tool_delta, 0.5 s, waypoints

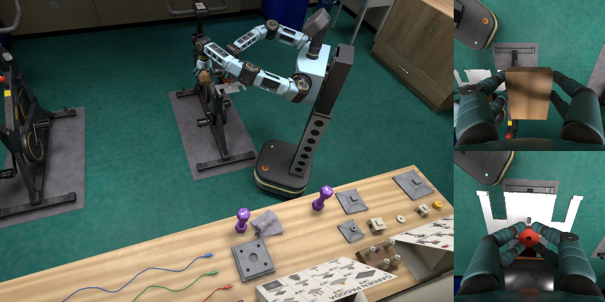R 70 1091 1476, -1 100 6, -93 1 -36, 7, tips 19 -13 130, 19 11 130, -19 13 130, -19 -14 130. L -89 976 1320, 0 100 0, -95 0 -31, 64, tips 19 40 131, 19 -40 131, -19 -40 131, -19 40 131. Base. Camera 1206, 3 78 62, 100 -4 0

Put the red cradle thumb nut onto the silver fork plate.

R499500507500500500493t500502499i500497499m501494497r500507498 L500500499500500500485t500483498i500528495m500528494r500473495 B500500500
